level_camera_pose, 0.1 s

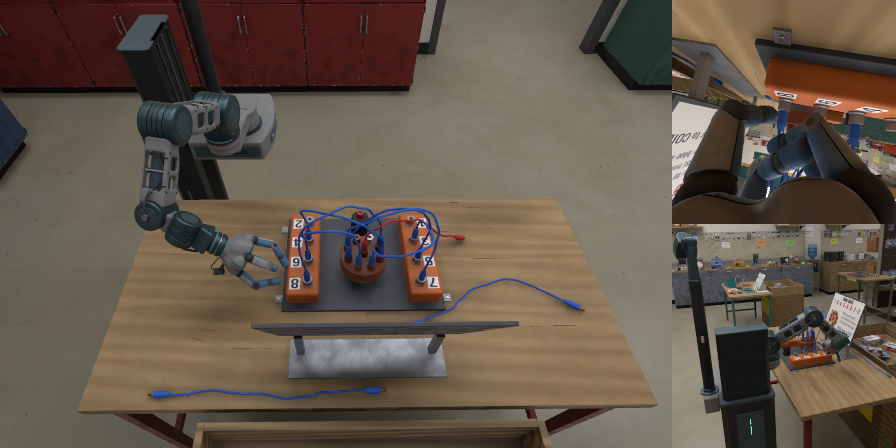R -148 869 534, 84 52 -12, 39 -46 80, 27, tips 0 -26 158, -15 0 129, 0 20 157, 23 0 97. Base. Camera 990, 0 78 62, 100 0 0
R463717383584552488539454580027t500500500i500500500m500500500r500500500 B500500500

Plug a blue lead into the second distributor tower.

R463717385586549483549435558027i498500498r501500502
